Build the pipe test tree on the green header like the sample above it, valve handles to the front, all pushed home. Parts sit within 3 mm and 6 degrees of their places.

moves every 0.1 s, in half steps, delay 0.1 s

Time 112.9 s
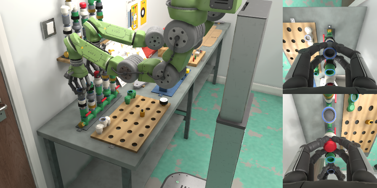C532 R443669577500600500590500456004t520491644i518512645m482514645r482486645e520617570 L427676543500600501411499546009t520512646i518486645m482488645r482512645e493625504

R502496502t499512494i500478489m500478490r500523490 L502496500t499488495i500517493m500516493r500483492
R504498502t499503498i500488494m500488495r500513495 L502498500t500496498i500506498m500506498r500494498
R504498502t499486502i500508500m500506501r500493501 Lt500501500i500499500m500499500r500501500
Rt499474502i500522501m500520501r500480501 Lt500501500m500499500
Rt499473502i500525501m500523501r500478501 L502498500t500502500i500498500m500499500r500502500
R502496502t499483501m500519501r500482501 L502494500t500502500i500498500m500498500r500502500
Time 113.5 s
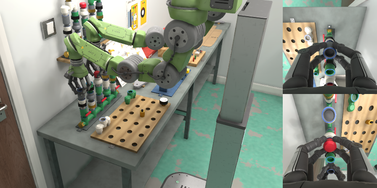C532 R443669578500600500590500456034t519473646i518524646m482525646r482475646e520617570 L427676543499600501411499546013t520513646i518484645m482486646r482514646e493625504

R502482500t499495500i500508500m500508500r500492500 L502482498t499507500i500494500m500494500r500506500
R504468500m500502500r500498500 L504468498t499514500i500486500m500486500r500514500
R514448503m500499500 L513448493t499517501i500479500m500478500r500521500
R527442510 L525440486t499515501i500484501m500483501r500517501
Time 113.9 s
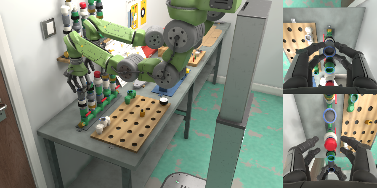C532 R443665578500600500590500456057t518463646i518536646m482537646r482464646e520615571 L427672543499600501411499546033t519524646i518475646m482476646r482523646e493623503

R552466526 L550462470i500492501m500491501r500509501e532502478
R573502540 L574500453
R585530547 L584530444498498498500
R585542547 L582546444
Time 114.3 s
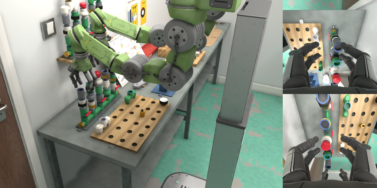C532 R454660584499600500590501456057t518464646i518536646m482536646r482464646e531618573 L437667536499600501411498546056t518535647i518463647m482463647r482536647e505627496

R581548544 L570566453
R579550544 L553584464
R579550546 L530598478
R577548544 L513602489
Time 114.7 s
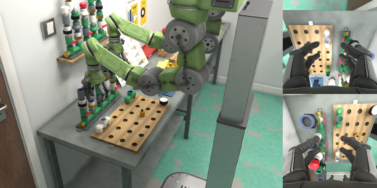C532 R471670593499600500590501456057t518464646i518536646m482536646r482464646e546626575 L450681527499600501411499545056t518535647i518464647m482464647r482536647e516637489

R573554542 L506598496498498500500
R567564537 L504586498
R552578526 L502564500
R533588515 L502542500
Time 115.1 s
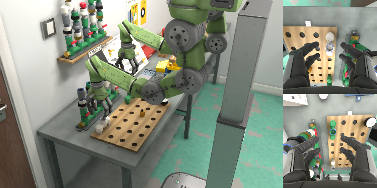C532 R485682601499600500590500456057t518464646i518536646m482536646r482464646e557635574 L451701526500600500410501545056t518536647i518464647m482464647r482536647e518644488

R516592507 L500520500
R506586502 L500510500
R502564500
R500542498
